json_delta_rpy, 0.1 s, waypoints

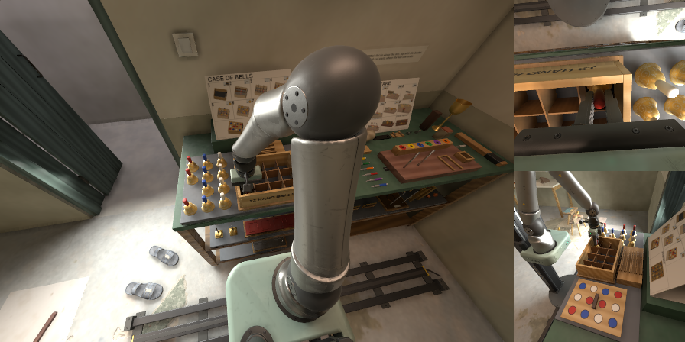R 396 103 104, 0 0 -100, 0 100 0, 16. Camera 7 136 703, 62 -12 -77, -18 -98 0

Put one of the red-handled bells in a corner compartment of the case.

{"arm": {"position": {"x": -0.2, "y": 0.0, "z": -0.3}, "rotation": {"roll": -0.1, "pitch": 0.1, "yaw": 0.0}, "grip": 0.23}}
